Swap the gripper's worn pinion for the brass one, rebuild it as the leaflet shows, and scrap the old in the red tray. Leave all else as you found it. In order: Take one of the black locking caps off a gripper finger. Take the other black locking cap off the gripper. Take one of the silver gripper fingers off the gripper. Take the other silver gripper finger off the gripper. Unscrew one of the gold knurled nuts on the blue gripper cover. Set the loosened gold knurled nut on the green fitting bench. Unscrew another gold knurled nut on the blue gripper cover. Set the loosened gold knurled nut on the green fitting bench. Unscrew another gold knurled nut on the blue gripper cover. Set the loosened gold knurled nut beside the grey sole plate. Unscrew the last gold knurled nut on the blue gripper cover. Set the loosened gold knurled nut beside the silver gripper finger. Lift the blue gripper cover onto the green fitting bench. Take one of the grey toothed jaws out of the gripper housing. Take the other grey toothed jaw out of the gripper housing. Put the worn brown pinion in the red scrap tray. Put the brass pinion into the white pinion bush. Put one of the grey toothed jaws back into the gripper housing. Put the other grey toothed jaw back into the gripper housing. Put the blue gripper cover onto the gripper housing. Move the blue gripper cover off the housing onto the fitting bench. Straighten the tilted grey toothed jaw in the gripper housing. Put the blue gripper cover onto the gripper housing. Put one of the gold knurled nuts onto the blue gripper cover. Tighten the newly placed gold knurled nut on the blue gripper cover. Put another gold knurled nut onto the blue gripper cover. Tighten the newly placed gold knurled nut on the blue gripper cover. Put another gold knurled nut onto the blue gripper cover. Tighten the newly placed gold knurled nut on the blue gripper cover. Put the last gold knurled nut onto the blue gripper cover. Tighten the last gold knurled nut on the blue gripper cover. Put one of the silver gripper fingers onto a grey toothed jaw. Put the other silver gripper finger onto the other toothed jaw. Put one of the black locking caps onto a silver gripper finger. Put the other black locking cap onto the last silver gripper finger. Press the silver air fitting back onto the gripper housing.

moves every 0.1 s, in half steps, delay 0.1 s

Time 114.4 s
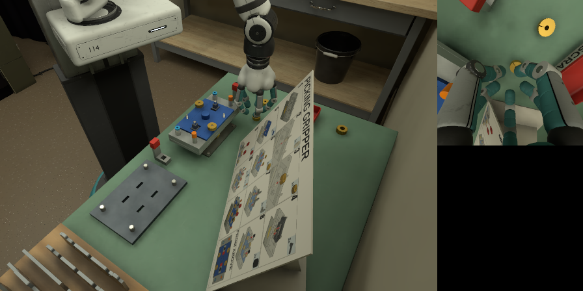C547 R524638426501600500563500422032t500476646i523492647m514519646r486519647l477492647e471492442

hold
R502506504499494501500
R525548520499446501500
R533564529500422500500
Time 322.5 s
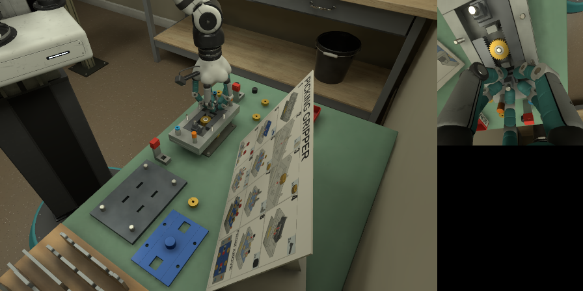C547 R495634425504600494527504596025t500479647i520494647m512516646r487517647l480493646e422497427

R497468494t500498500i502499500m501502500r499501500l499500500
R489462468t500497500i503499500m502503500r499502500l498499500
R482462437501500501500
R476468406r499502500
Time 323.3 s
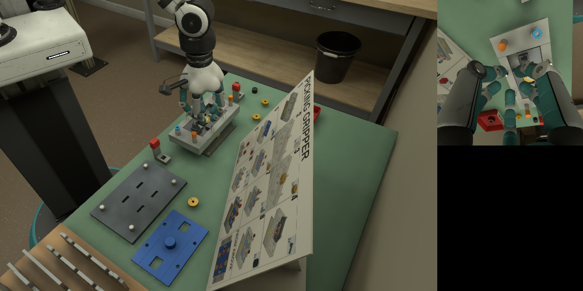C547 R490624401503600496527503596031t500476647i523493647m514519646r486519647l478493646e414491414

R468490382
R469502381500500503500
R471512382500498503500
R470526386501498501500
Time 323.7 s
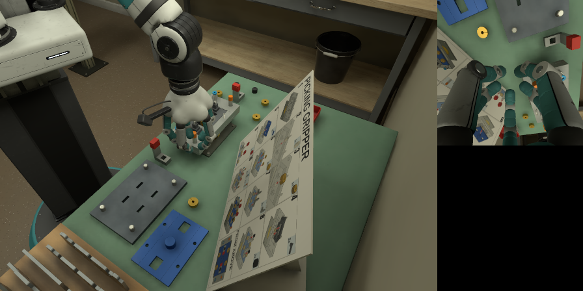C547 R483621371502600498526502596031t500476647i523493647m514519646r486519647l478493646e411491402

R470538389
R470546389500500500500
R471546393501500501500
R474540405
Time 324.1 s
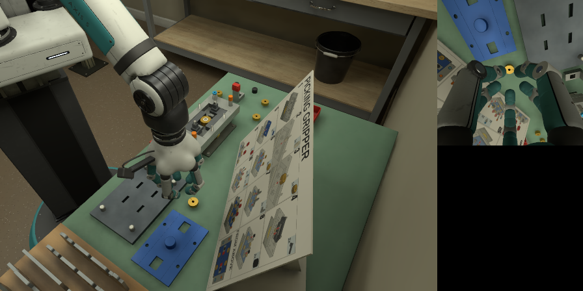C547 R477630346501600499525500597031t500476647i523493647m514519646r486519647l478493646e412499388

R478534421
R483524445
R489514468
R494504486
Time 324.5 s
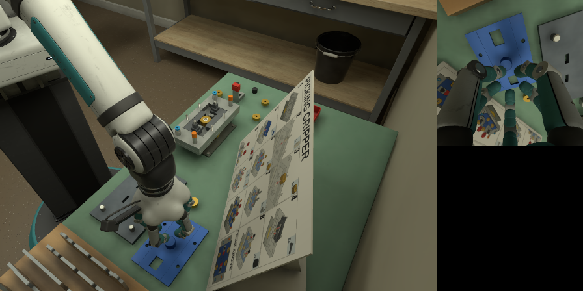C547 R473637329500600501525499597031t500476647i523493647m514519646r486519647l478493646e413509378

hold
hold
R497512500
R497526500
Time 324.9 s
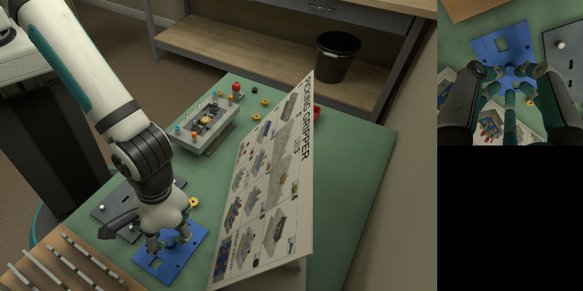C547 R472639326500600500525500597031t500476647i523493647m514519646r486519647l478493646e413510377

R497534500
R497534500
R497526500500500500500
R497516500t500502500i498500500m499499500r501498500l501500500
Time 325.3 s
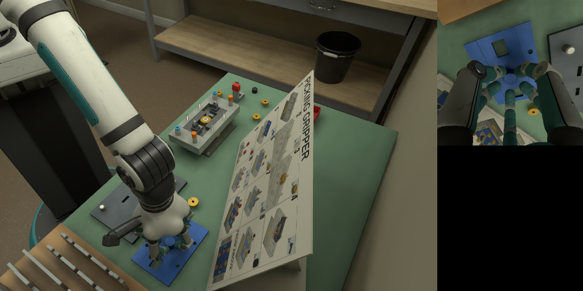C547 R472646326500600500525500597031t500476647i523493647m514519646r486519647l478493646e415514375

R499506501t500505500i495501500m498496500r503496500l504501500
Rt500505500r503496500
Rt500505500i495502500m497496500r504495500l504502500
Rt500505500i495502500m497496500r504495500l505502500
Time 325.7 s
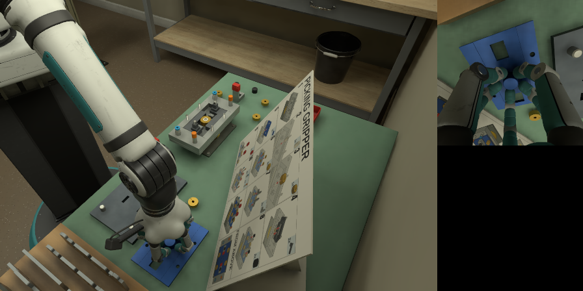C547 R472648326500600500525500597024t500480647i519493647m513517646r488516647l480493647e415516374

Rt500500499i499501500r504495500
Rt500500499i500500499m500500499r501499499l505502500
Rt500506497i493503496m496495497r505494496l505502497
Rt500513495i484505492m491489493r509487491l513504492
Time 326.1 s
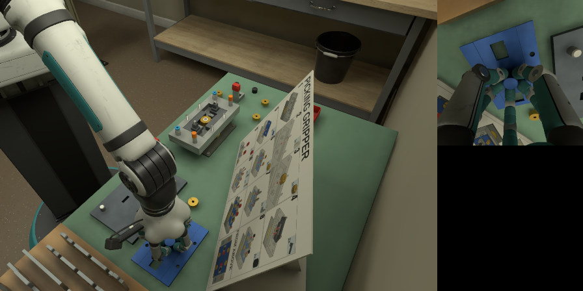C547 R472648326500600500525500597021t500481647i519494648m511515647r490514648l483495648e415516374

Rt500514494i481506490m489486491r511485490l515505490
Rm490486491r511485490l515504491
Rr511485489
Rm491486491
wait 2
R497486500
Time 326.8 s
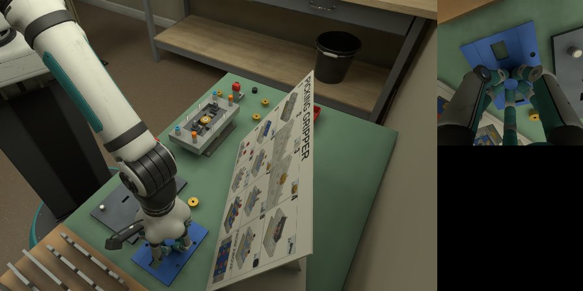C547 R472649326500600500525500597018t500483647i517494647m510514646r490513647l484495646e415516374

R497470506
R502452527t500513493i482506489m491485490r512485489l516504490
R509438552t500514492i480507488m489483489r513483488l518505489
R514430573t500516491i478508486m488482487r514482486l520505487
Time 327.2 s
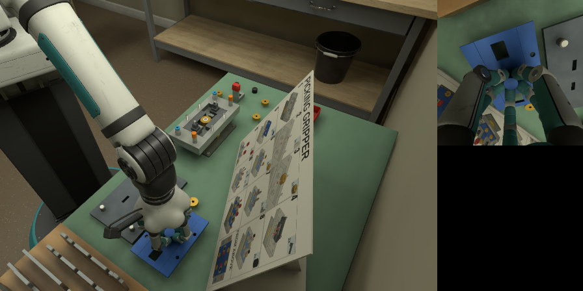C547 R473641330500600500525500597018t500483647i517494647m510514646r490513647l485495646e414511377

R515430586t500517490i477508485m487481486r515481485l521505486
R516432591
R516434594l520505487
R517442599
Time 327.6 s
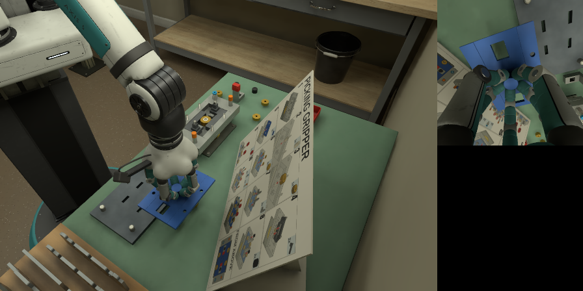C547 R477627349500600499525501597017t500484647i517494647m510514646r491513647l485495646e412498389

R519452606
R520468610
R520480610
R519490611
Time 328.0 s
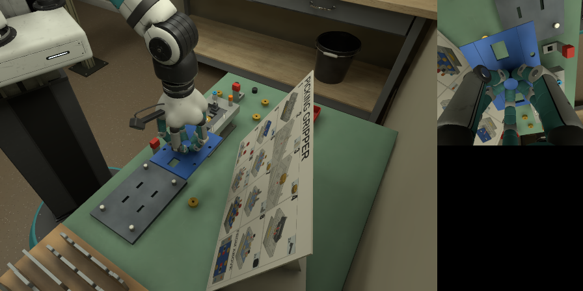C547 R482618373500600499525501597017t500484647i517494647m510514646r491513647l485495646e409490402

R519496614501502501500
R520504613
R519514606
R516520591
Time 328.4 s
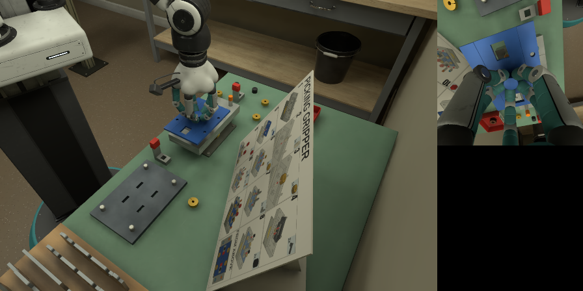C547 R486618395499600499526501596017t500484647i517494647m510514646r491513647l485495646e411488413

R511520573m488480486
R507516551
R504510531
R500502514
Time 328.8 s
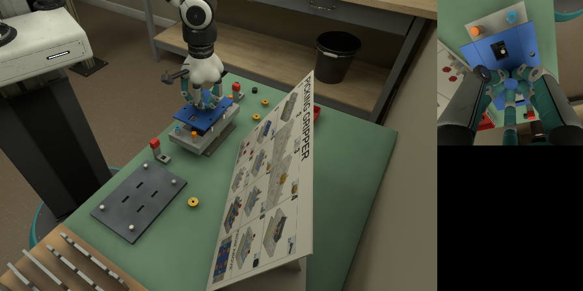C547 R489623412499600499526501596017t500483647i517494647m510514646r491513647l485495646e415491420

hold
hold
R497512500
R499526501499500501500
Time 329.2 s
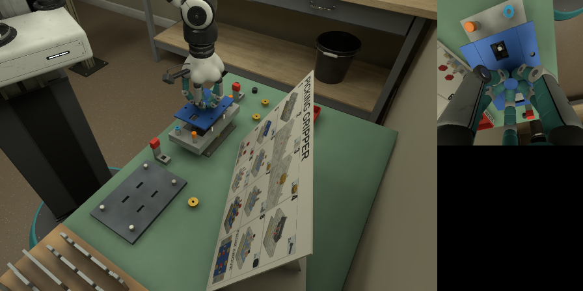C547 R489624414500600500526500596017t500483647i517494647m510514646r491513647l485495646e415491420

R499524501
R500514500
R497510500
R497510500
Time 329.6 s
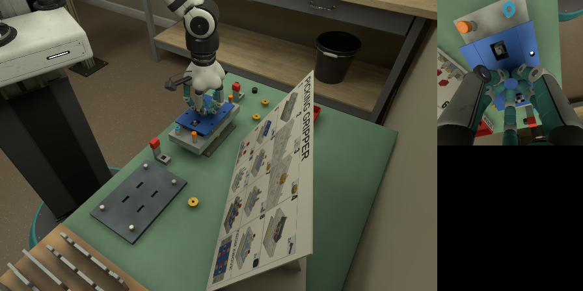C547 R490630414499600499526501596017t500483647i517494647m511514646r491513647l485495646e418494420

R497510500
R497508500
hold
hold
